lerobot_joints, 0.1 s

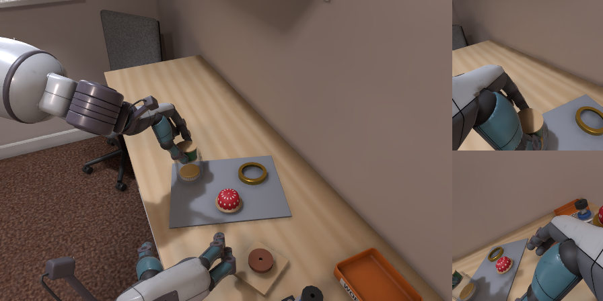R joints 71 12 -54 133 0 -85 109, 614 200 101, 30 81 -50, 94 -35 1, 105, tips 21 -5 154, 30 121 155, 6 121 154. L joints 7 103 23 125 -133 68 -53, 706 470 101, 43 -19 -88, -47 -88 -3, 29, tips 22 -23 153, 22 -90 154, 9 -55 79. Torso joints 278. Camera 559 -123 570, 31 72 -63, 91 -42 -2
{"right_j1.pos": 71.0, "right_j2.pos": 12.4, "right_j3.pos": -54.4, "right_j4.pos": 132.9, "right_j5.pos": -0.5, "right_j6.pos": -85.0, "right_j7.pos": 109.0, "right_grip.pos": 88, "right_thumb_x.pos": 21.3, "right_thumb_y.pos": -4.6, "right_thumb_z.pos": 153.7, "right_index_x.pos": 29.8, "right_index_y.pos": 121.1, "right_index_z.pos": 154.6, "right_middle_x.pos": 5.9, "right_middle_y.pos": 120.9, "right_middle_z.pos": 154.4, "left_j1.pos": 6.9, "left_j2.pos": 103.5, "left_j3.pos": 22.6, "left_j4.pos": 125.3, "left_j5.pos": -132.8, "left_j6.pos": 67.9, "left_j7.pos": -53.3, "left_grip.pos": 24, "left_thumb_x.pos": 21.8, "left_thumb_y.pos": -23.1, "left_thumb_z.pos": 153.5, "left_index_x.pos": 22.2, "left_index_y.pos": -89.8, "left_index_z.pos": 154.5, "left_middle_x.pos": 8.8, "left_middle_y.pos": -55.2, "left_middle_z.pos": 79.4, "t1.pos": 277.7}

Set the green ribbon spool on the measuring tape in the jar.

{"right_j1.pos": 71.0, "right_j2.pos": 12.4, "right_j3.pos": -54.5, "right_j4.pos": 132.9, "right_j5.pos": -0.5, "right_j6.pos": -85.0, "right_j7.pos": 109.0, "right_grip.pos": 89, "right_thumb_x.pos": 21.5, "right_thumb_y.pos": -5.0, "right_thumb_z.pos": 153.6, "right_index_x.pos": 29.8, "right_index_y.pos": 121.3, "right_index_z.pos": 154.6, "right_middle_x.pos": 5.8, "right_middle_y.pos": 121.2, "right_middle_z.pos": 154.4, "left_j1.pos": 6.9, "left_j2.pos": 103.4, "left_j3.pos": 22.6, "left_j4.pos": 125.3, "left_j5.pos": -132.8, "left_j6.pos": 67.9, "left_j7.pos": -53.4, "left_grip.pos": 25, "left_thumb_x.pos": 21.8, "left_thumb_y.pos": -22.5, "left_thumb_z.pos": 153.4, "left_index_x.pos": 22.1, "left_index_y.pos": -90.5, "left_index_z.pos": 154.4, "left_middle_x.pos": 8.8, "left_middle_y.pos": -55.2, "left_middle_z.pos": 79.3, "t1.pos": 277.7}
